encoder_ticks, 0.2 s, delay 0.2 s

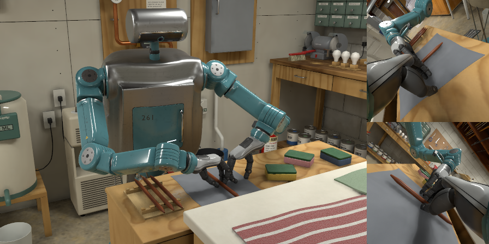R joints 57 5 -44 80 85 -68 -55, 494 108 20, -7 46 -89, -12 88 46, 8, tips 15 36 124, 21 59 125, 4 59 125. L joints 49 45 -31 110 83 -85 -39, 472 192 15, 0 0 -100, -13 99 0, 32, tips 15 -23 124, 21 -71 125, 4 -70 125. Torso joints 186. Base. Camera 1499 -328 560, -91 29 -30, 30 95 -1
2697,2107,1553,2956,3013,1271,1418,8,15,36,124,21,59,125,4,59,125,2604,2560,1700,3303,2995,1086,1599,32,15,-23,124,21,-71,125,4,-70,125,186,0,0,2048

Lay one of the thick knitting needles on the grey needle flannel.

2707,2112,1554,2972,3011,1262,1440,19,15,30,124,21,64,126,4,63,125,2601,2560,1700,3301,2995,1088,1596,33,14,-23,124,21,-71,125,4,-70,125,186,0,0,2048
